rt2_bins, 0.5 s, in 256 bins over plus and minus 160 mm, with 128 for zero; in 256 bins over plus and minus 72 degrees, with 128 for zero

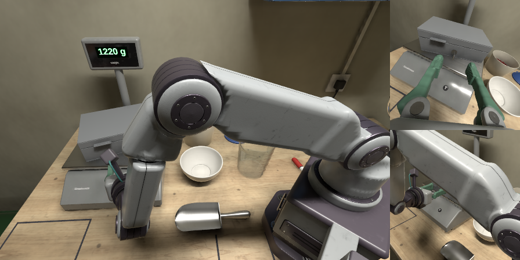R 434 254 182, 87 -42 -26, -44 -90 -3, 50. Camera 58 396 560, 53 -59 -61, -74 -67 0

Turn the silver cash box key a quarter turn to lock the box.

0 125 129 131 128 128 128 127
